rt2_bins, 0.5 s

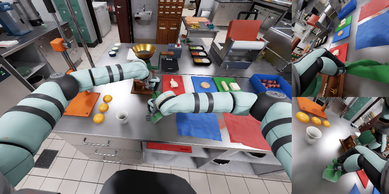R 427 12 1004, 0 0 -100, 88 47 0, 0, tips 14 35 105, 18 45 106, 4 42 106. L 571 6 1027, 0 0 -100, -67 74 0, 0, tips 11 -34 105, 16 -44 106, 4 -36 104. Base. Head 6 46. Camera 89 8 1489, 67 7 -74, 10 -100 0

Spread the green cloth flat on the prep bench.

0 130 103 171 128 128 128 255 128 128 128 128 128 128 128 128 128 130 105 167 128 128 122 255 128 128 128 128 128 128 128 128 128 128 128 128 128 128
